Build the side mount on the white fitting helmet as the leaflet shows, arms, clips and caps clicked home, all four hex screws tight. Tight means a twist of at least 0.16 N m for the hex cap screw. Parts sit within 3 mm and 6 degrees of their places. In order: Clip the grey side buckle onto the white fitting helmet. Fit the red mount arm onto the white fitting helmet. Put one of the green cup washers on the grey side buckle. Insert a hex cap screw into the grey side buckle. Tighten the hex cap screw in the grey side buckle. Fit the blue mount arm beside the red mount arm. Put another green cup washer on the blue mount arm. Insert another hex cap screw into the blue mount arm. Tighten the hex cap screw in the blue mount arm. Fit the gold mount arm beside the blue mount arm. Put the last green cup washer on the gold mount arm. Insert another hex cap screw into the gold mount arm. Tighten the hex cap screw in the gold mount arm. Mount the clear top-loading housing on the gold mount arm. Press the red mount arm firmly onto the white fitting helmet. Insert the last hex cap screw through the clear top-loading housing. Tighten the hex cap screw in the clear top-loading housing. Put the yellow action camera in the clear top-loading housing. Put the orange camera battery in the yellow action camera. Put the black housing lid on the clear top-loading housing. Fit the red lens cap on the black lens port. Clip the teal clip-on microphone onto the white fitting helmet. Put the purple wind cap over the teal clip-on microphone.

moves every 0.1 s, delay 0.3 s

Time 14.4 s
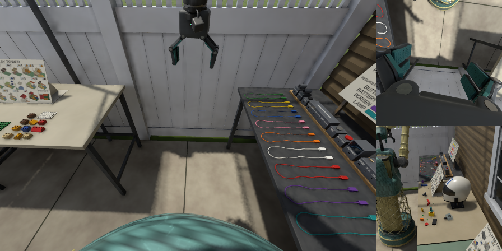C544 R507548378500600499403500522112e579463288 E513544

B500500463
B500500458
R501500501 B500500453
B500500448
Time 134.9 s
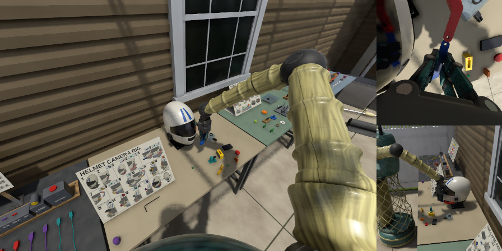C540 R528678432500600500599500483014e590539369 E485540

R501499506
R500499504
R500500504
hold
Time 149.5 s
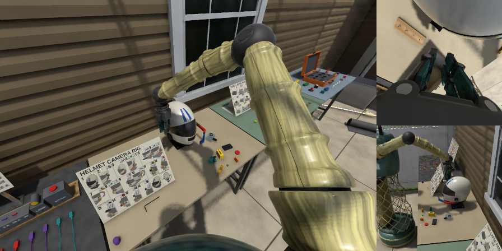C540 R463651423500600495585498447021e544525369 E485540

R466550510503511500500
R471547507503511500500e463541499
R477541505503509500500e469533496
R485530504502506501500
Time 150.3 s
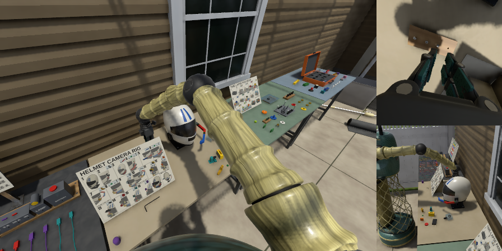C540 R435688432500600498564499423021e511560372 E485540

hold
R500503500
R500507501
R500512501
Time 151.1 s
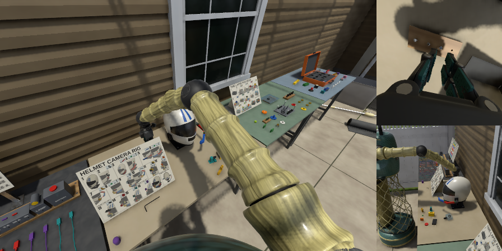C540 R434692433500600500563500422021e508564372 E485540

R499513500
R500509499
R500506499
hold
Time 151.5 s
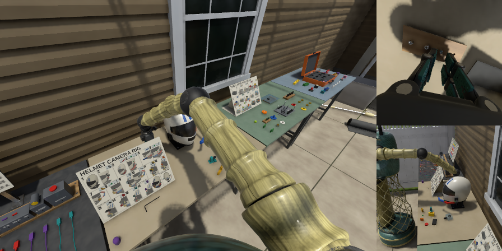C540 R434701433500600500563500422021e507571372 E485540

hold
R500499500500500499479
R500500500
hold
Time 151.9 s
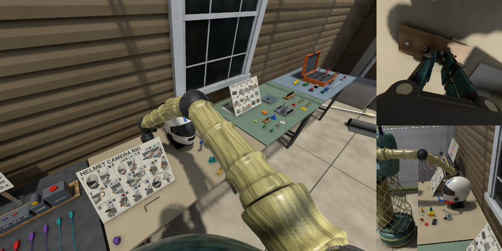C540 R434704433500600500563500422021e507574371 E485540

R500500500
hold
hold
R500497500
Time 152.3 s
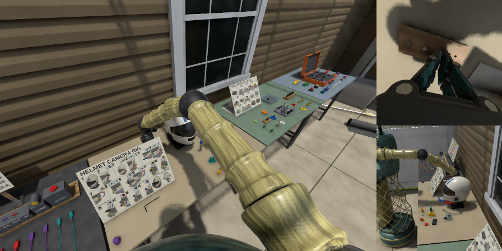C540 R434704433501600500563499422007e506574371 E485540

R500494500
R500489500
R500484500501499500500
R501476499502497501500
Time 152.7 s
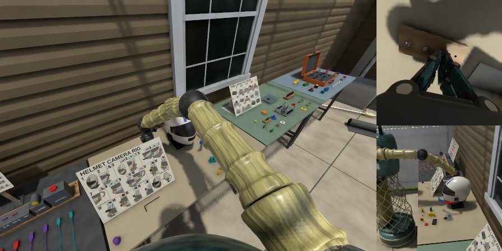C540 R434704433501600500563500422006e506573371 E485540

R502470498503495501500
R504461499505491501500e509457498
R507455498508486501500e511447495
R510447496511480501500e517437492
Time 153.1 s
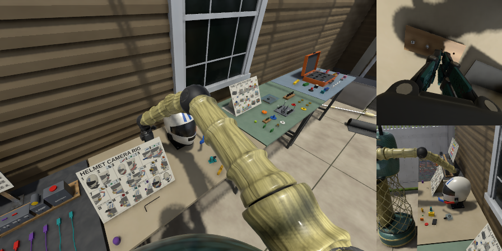C540 R434697433500600502564501423006e508566372 E485540

R513444493513476501500e520434488
R518443493514474500500e520433483
R523446491515472498500e520434479
R528449489515471495500e518436474
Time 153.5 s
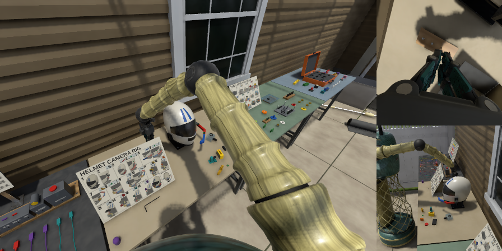C540 R437677432496599514579512439006e514543369 E485540

R533453487515469493500
R538459487514469490500
R541465487514469489500
R538475488512472489500e495459465
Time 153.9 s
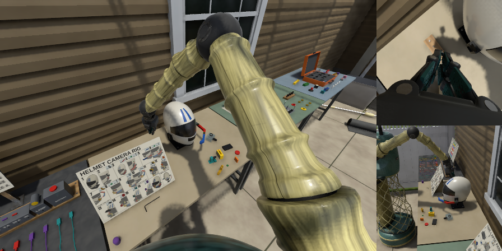C540 R446653428488593534596519481006e522514360 E485540

R535482489510476489500e505471476
R536487491509476487500e528482491
R544490492509473485500e542486497
R550493492509470483500e542487496
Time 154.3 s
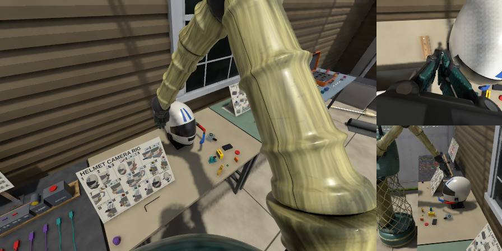C540 R463638422482587546595504530006e523491344 E485540

R552497491509468481500e536489494
R550501493507467480500
R547506496505467480500
R547510501504467479500
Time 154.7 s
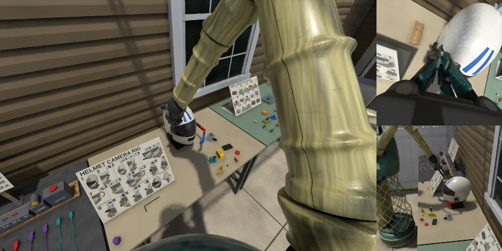C540 R481633417481584551573478565006e540484341 E485540

R546515505502468479500
R543517508501468479500
R537518511499467480500
R534520515498466481500
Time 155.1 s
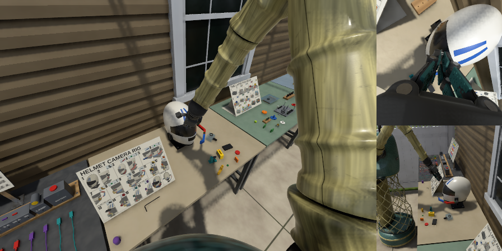C540 R503635415480585549523456587006e551482340 E485540

R531523521496466481500
R527524525495467482500
R521524529493466484500
R517524533492465485500
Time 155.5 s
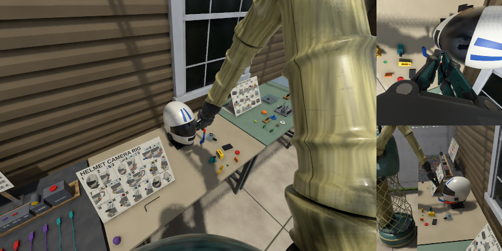C540 R521643420483591539464458583006e551485344 E485540

R513524538490465487500
R509524539489467489500e506545530
R505521537490471491500
R502516531492477493500
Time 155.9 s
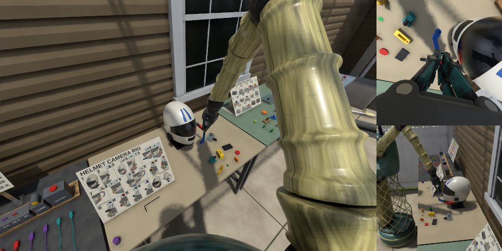C540 R531654433490597521418480554006e548498354 E485540

R500510522495484496500
R499506513497490498500
hold
hold
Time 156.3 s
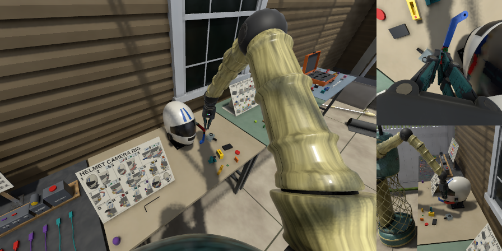C540 R534664448498600502401498514006e549518366 E485540

hold
hold
hold
hold
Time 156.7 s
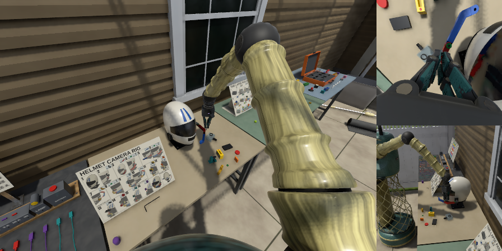C540 R535665452500600500400500505006e549523369 E485540

R499500500
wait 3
R499499499
R498500498
R497501497
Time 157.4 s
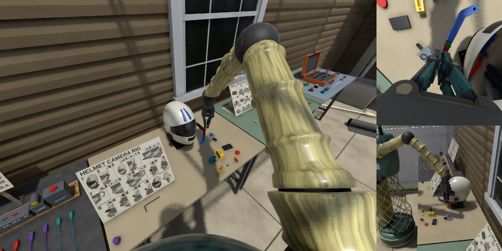C540 R534665452500600500400500505006e549523369 E485540

R496501497
R496501497
R496501496
R496501496
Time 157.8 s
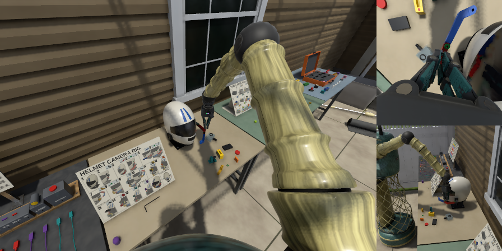C540 R534666452500600500400500505006e549522368 E485540

R495501497
R495502497
R496502497500499500500
R498503497
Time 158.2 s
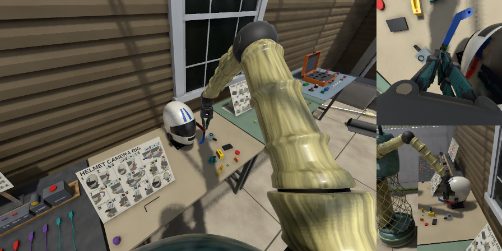C540 R532666450500600500400500505006e547522368 E485540

R499504498
R500505499
R500505500
R500505500
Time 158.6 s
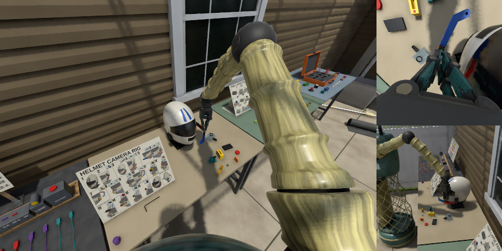C540 R531668449500600500400500504006e547522368 E485540

R500504499
R500504499501500500500
R500505500
R499505500
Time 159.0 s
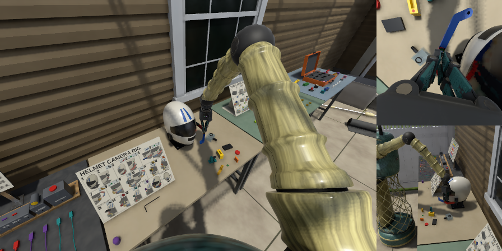C540 R531670449500600499400500504006e546524369 E485540

R499505500
R500504500
R500503499
R500500500
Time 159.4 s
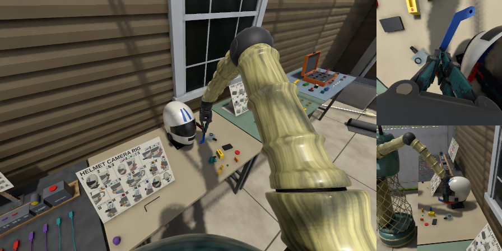C540 R531672449500600500400500504006e546525369 E485540

hold
hold
hold
R499500499
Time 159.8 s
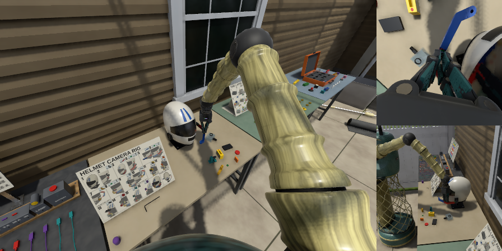C540 R531673449500600500400500504006e546526370 E485540

hold
R499500500500500500510
hold
hold
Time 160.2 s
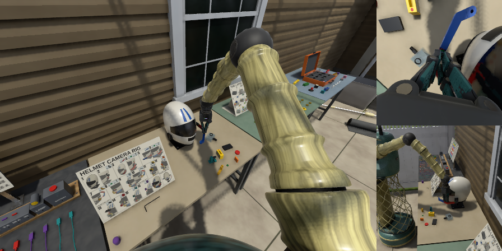C540 R531673449500600500400500504006e546526370 E485540

hold
hold
R500499496
R500499490500500499500
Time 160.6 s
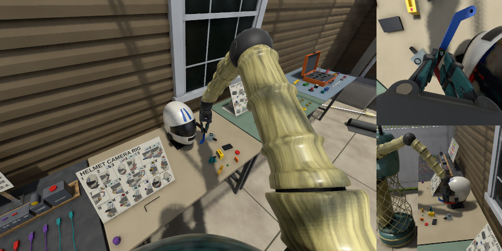C540 R531673449500600500400500504016e546526370 E485540

R499500486
R499500485
R501499487500491500500
R503499490500476500500
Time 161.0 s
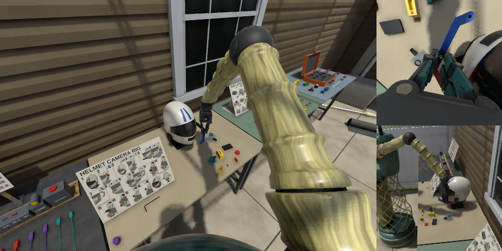C540 R531673447500600500400500504016e545524369 E485540

R505501494500462500500
R506501499500454499500
R505500502499450499500
R504499504499449500500
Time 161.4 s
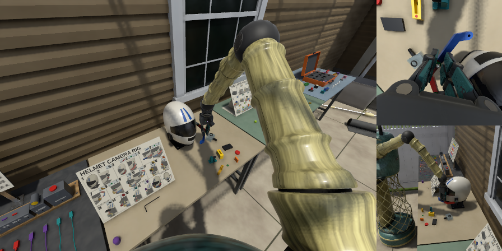C540 R531673441500600501402500479016e548521368 E485540

R504500505500448500500
R503500506500448500500
R501499506500449500500
R500500506500449500500
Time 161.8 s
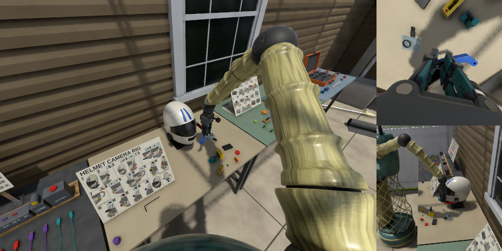C540 R533673442500600500436500423016e563524369 E485540

R498500506500449499500
R497500506500449500500e524518501
R496500505500449500500e523519501
R496500504500448500500e519518501
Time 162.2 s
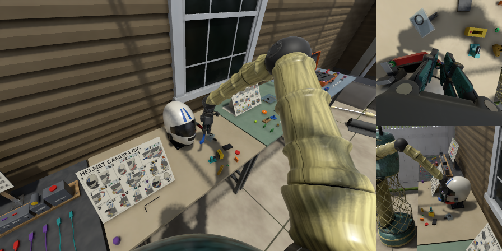C540 R534673445500600500520500402016e575531370 E485540

R494500503500448500500e515516501
R493500502500449500500e512515501
R493500501500453500500e510514501
R495500500500460500484e509511500
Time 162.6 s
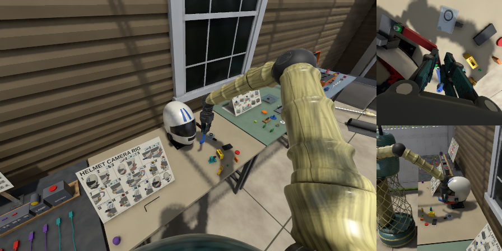C540 R532673448500600500583500445016e584539371 E485540

R497500500500473500500e506508500
R498500499500488500500
hold
hold
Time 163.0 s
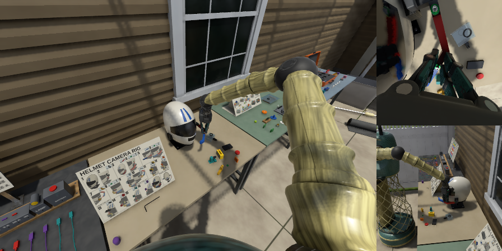C540 R531673448500600499600500503015e589545371 E485540

R501499500501511500500
R503499500501528500500
R504499499500542501500
R505499498500550500500
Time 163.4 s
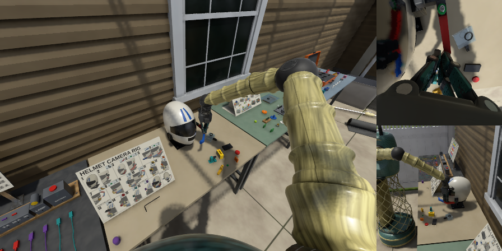C540 R530673448500600499599500511006e589546371 E485540

R505499497500554500500e488485499
R504499495500555500500
R503499495500555500500
R502499494500555500500
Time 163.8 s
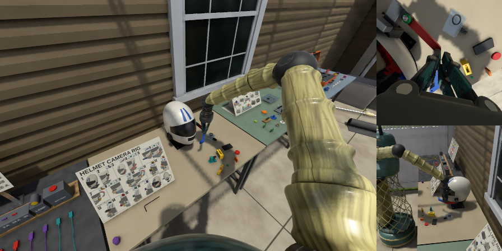C540 R532673448499600500590501457006e585541371 E485540

R500499494500556500500
R499499493500557500500
R497499494500558501500e471483498
R496499494500559501500e468485498
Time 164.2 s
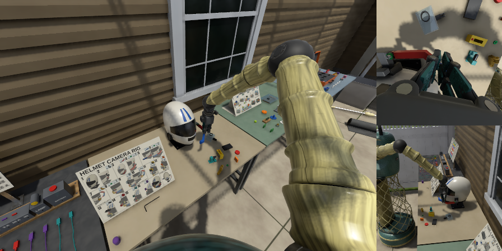C540 R534673446500600500529500404006e578533370 E485540

R494498496500558500500e465487498
R493499497500558500500e461489498
R492499498501558500500e460490497
R491499500501558500500e460493497
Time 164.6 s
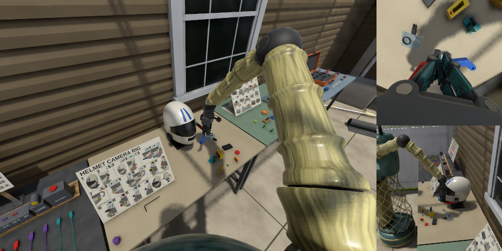C540 R534673442500600500436500423006e565525369 E485540

R492499502501558501500e460496496
R492499504501557501500
R493499505501554500500
R494499505501549500500
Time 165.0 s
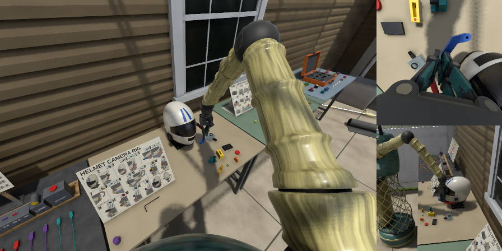C540 R531674441501600499400501502006e549522368 E485540

R496499505502536501500
R498499504501518501500
R499498502501505500500
R500499502
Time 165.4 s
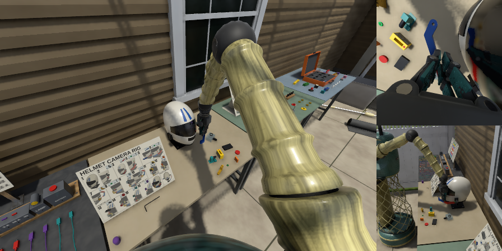C540 R528673441501600499425501566006e532522366 E485540

hold
R500498501501493500510
R502498499501477500500
R504498498500461500500
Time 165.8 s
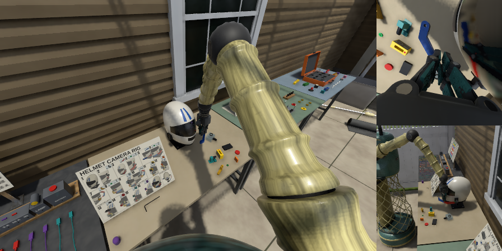C540 R528673442501600499437501578006e529522366 E485540

R506499497500450500500
R507500497500445500500
R507500499500442500500
R507500501500442499500
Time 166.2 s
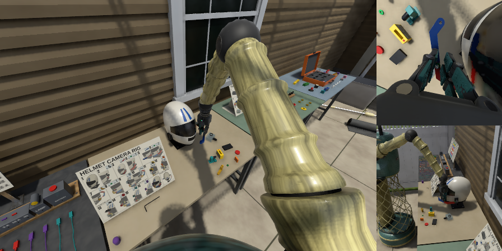C540 R529673441501600500411501545017e535521366 E485540

R507500502500443499500
R505500503499442500500
R505500504499442500500e543514504
R504500506500443500500e540516503
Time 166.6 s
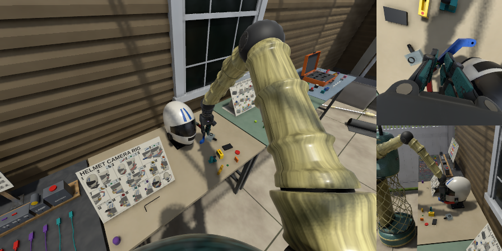C540 R532673441501600501408501460017e551521368 E485540

R502500507500443500500e535517502
R500500507500442499500e531518501
R498500506500444500500
R498500506500446500500
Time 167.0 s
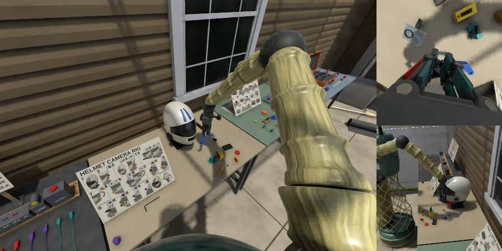C540 R534673443500600500462500407017e569527370 E485540

R497500505500445500500
R494500504500445500500
R493500503500446500500
R493499503500446500500
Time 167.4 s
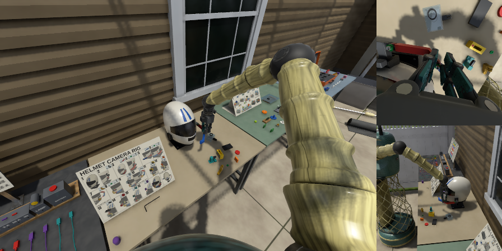C540 R534673447500600500555500417017e581535370 E485540

R493500501500451500500e512516501
R495500500500463500483
R499500500501493500500
R503499499501525501500
